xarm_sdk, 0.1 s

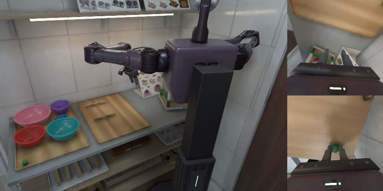R 514 -299 218, -1 0 -100, 23 -97 0, 23. L 506 235 232, 18 -28 -94, 85 53 0, 42. Base. Camera -771 407 823, 86 -16 -48, -17 -98 2
right.set_servo_cartesian([514.5, -299.2, 218.4, -180.0, 0.4, 13.3])
right.set_gripper_position(178)
left.set_servo_cartesian([506.1, 235.1, 232.2, -180.0, 19.4, 122.0])
left.set_gripper_position(322)
base.move(0.0, 0.0, 0.0)

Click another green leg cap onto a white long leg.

right.set_servo_cartesian([507.6, -306.1, 247.5, -180.0, 0.3, 13.3])
right.set_gripper_position(7)
left.set_servo_cartesian([506.1, 235.0, 232.4, -180.0, 19.5, 122.0])
base.move(0.0, -0.1, 0.0)
